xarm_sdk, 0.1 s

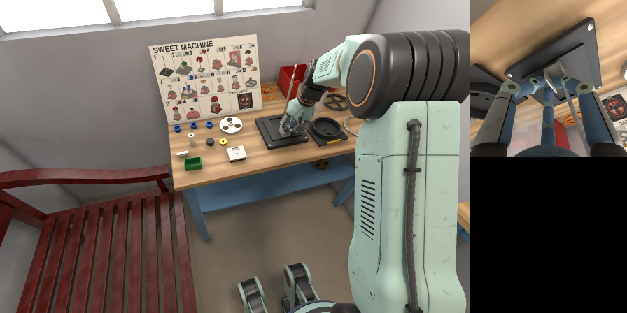R 565 -181 56, 20 3 -98, 86 48 19, 12, tips 0 -14 146, 13 8 147, -11 6 146. Base. Camera 63 189 619, 59 -17 -79, -28 -96 0
arm.set_servo_cartesian([564.6, -181.5, 56.5, 168.8, 3.9, 118.5])
arm.set_gripper_position(74)
arm.move_thumb(0.0, -14.4, 146.3)
arm.move_index(13.0, 8.0, 146.9)
arm.move_middle(-11.4, 6.0, 146.4)
base.move(0.0, 0.0, 0.0)

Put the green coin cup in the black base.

arm.set_servo_cartesian([564.8, -181.4, 56.7, 168.8, 3.9, 118.5])
arm.set_gripper_position(95)
arm.move_thumb(0.0, -15.7, 146.4)
arm.move_index(13.9, 8.0, 146.9)
arm.move_middle(-13.4, 8.0, 146.4)
